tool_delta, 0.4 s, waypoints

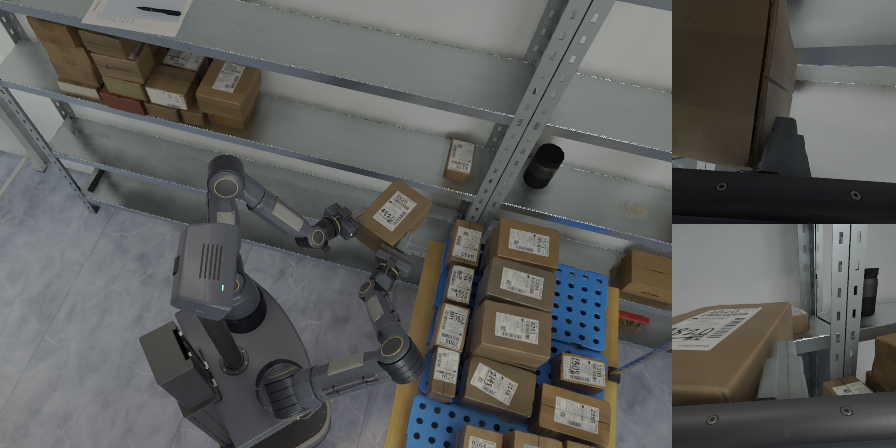R 257 1451 767, 51 -4 86, 86 -1 -52, 0. L 117 1446 850, 72 35 60, -66 6 75, 0. Base. Camera 2583, 2 87 49, 100 -2 0

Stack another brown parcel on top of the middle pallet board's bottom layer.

R504480499505501500501 L498484501505500500500 B505492487
